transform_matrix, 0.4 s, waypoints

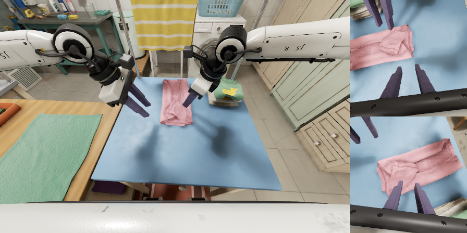R 503 -56 877, 25 28 -93, 87 -49 8, 34. L 444 113 891, 12 -36 -92, -99 2 -14, 38. Base. Head 0 52. Camera 145 0 1229, 61 0 -79, 0 -100 0
right matrix: 0.427 0.870 0.245 0.503 0.828 -0.486 0.279 -0.056 0.362 0.084 -0.928 0.877; gripper: 0.034
left matrix: -0.070 -0.990 0.121 0.444 -0.931 0.022 -0.365 0.113 0.359 -0.138 -0.923 0.891; gripper: 0.038
base: 0.000 0.000 0.000
head: 0.001 0.909

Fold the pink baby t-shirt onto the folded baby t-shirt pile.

right matrix: 0.010 0.988 0.152 0.433 0.938 -0.062 0.340 -0.064 0.346 0.139 -0.928 0.860; gripper: 0.038
left matrix: -0.070 -0.990 0.119 0.439 -0.937 0.024 -0.348 0.055 0.342 -0.136 -0.930 0.862
